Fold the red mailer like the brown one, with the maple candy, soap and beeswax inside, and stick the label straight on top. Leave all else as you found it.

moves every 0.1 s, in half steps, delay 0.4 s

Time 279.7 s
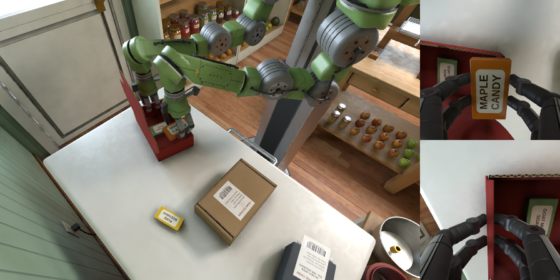C554 R443671418500600500553500415003t519491645i518511646m482510646r482491646e509617459 L477654377500600500562500422050t518533646i518467646m482467646r482533646e551609390

Rt500499500i500501500m500501500r500499500
Rt500499499i500502499m500502499r500499499
Rt500497499i500503499m500503499r500498499
Rt500490500i500509500m500509500r500490500
Rt500485501i500514501m500514501r500485500
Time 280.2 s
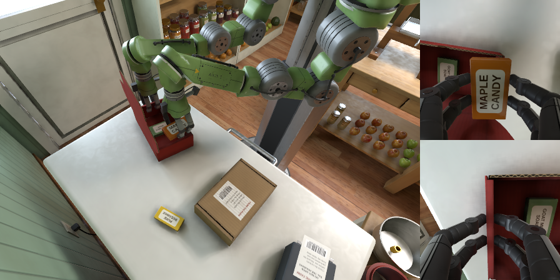C554 R443671418500600500553500415007t519489646i518512646m482512647r482489647e509617459 L476654377500600500562500422050t518533646i518467646m482467646r482533646e551609390

Rt500483501i500517501m500517501r500482501
hold
Rt500494500
hold
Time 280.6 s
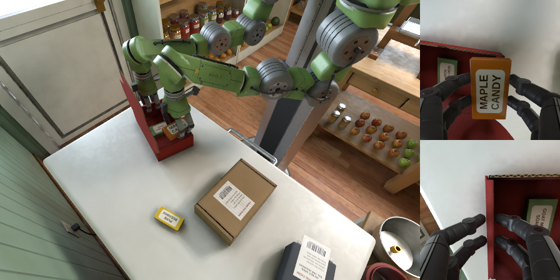C554 R443671418500600500553500415015t519485645i518516646m482516646r482485646e509617459 L476654377500600500562500422050t518533646i518467646m482467646r482533646e551609390

Rt500499500
Rm500501500r500499500
hold
hold
